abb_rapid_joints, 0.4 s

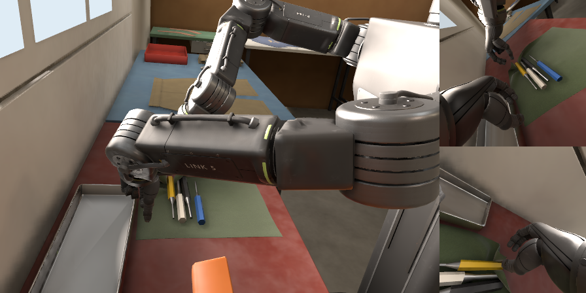R joints 103 15 -124 95 63 -72 116, 565 -67 58, -1 -2 -100, 89 -45 0, 24, tips 13 21 105, 20 58 105, 5 57 105, -8 33 55, -18 33 50. L joints 86 31 -102 66 126 -55 -63, 592 104 55, -1 0 -100, -10 100 0, 28, tips 12 -19 104, 20 -60 105, 5 -59 105, -8 -34 56, -18 -33 50. Torso joints 672. Base. Camera 560 612 425, -15 -89 -42, -99 12 10
T_ROB_R: MoveAbsJ [102.6,14.9,-123.9,94.8,62.7,-71.9,115.8], vmax, fine, tool0;
T_ROB_R: g_MoveTo 23.7;
T_ROB_R: Set_thumb [12.7,21.2,104.5];
T_ROB_R: Set_index [19.7,57.6,105.1];
T_ROB_R: Set_middle [5.3,57.5,105.0];
T_ROB_R: Set_ring [-8.3,33.4,55.4];
T_ROB_R: Set_little [-18.1,32.8,50.1];
T_ROB_L: MoveAbsJ [85.7,30.7,-101.7,66.4,125.9,-54.8,-63.1], vmax, fine, tool0;
T_ROB_L: g_MoveTo 27.9;
T_ROB_L: Set_thumb [12.4,-19.1,104.3];
T_ROB_L: Set_index [19.6,-59.8,105.2];
T_ROB_L: Set_middle [5.4,-59.4,105.3];
T_ROB_L: Set_ring [-8.3,-33.7,56.0];
T_ROB_L: Set_little [-18.0,-32.8,50.4];
Set_torso [671.7];
Set_base [0.0,0.0,0.0];

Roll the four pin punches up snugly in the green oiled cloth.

T_ROB_R: MoveAbsJ [102.4,15.5,-123.7,95.0,62.4,-71.9,117.2], vmax, fine, tool0;
T_ROB_R: g_MoveTo 24.2;
T_ROB_R: Set_thumb [12.8,20.9,104.6];
T_ROB_R: Set_index [19.5,57.5,105.5];
T_ROB_R: Set_middle [5.3,58.3,105.5];
T_ROB_R: Set_ring [-8.3,33.5,55.5];
T_ROB_R: Set_little [-18.0,32.8,50.2];
T_ROB_L: MoveAbsJ [83.9,27.5,-100.2,61.1,126.8,-57.5,-68.5], vmax, fine, tool0;
T_ROB_L: Set_thumb [12.0,-19.2,104.2];
T_ROB_L: Set_index [19.6,-59.1,105.6];
T_ROB_L: Set_middle [5.4,-59.5,105.3];
T_ROB_L: Set_ring [-8.3,-33.8,56.3];
T_ROB_L: Set_little [-17.8,-33.0,50.7];
Set_base [-0.2,-0.2,0.0];
